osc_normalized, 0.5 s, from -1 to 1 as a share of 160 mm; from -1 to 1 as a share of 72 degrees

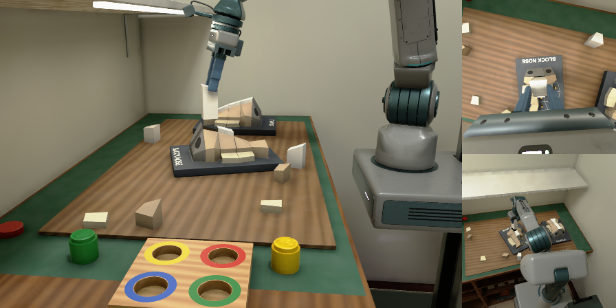R 542 143 196, 24 8 -97, 32 -95 0, 31. Base. Camera 371 1103 334, 13 -95 -30, -99 -13 0

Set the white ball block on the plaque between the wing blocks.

[0.010, -0.009, -0.086, 0.000, -0.002, -0.004, 1.00, 0.000, 0.000, 0.000]
